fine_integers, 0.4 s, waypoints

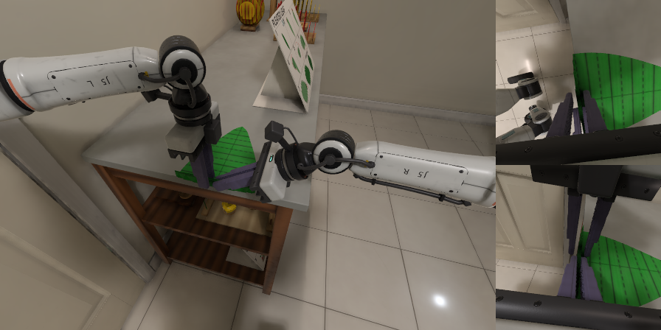R 456 130 17, 8 82 -57, 100 -9 0, 7. L 459 165 25, 0 0 -100, 100 -10 0, 22. Base. Head 10 46. Camera 149 14 407, 69 12 -72, 17 -99 0
45607,12965,1749,-17309,-15779,-9024,745,45890,16494,2477,23282,21092,-12,2170,0,0,0,1702,7986

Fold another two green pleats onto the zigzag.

45585,12969,1647,-17308,-15782,-9027,4741,45891,16495,2277,23281,21086,-25,0,-4,1,1,1711,7984
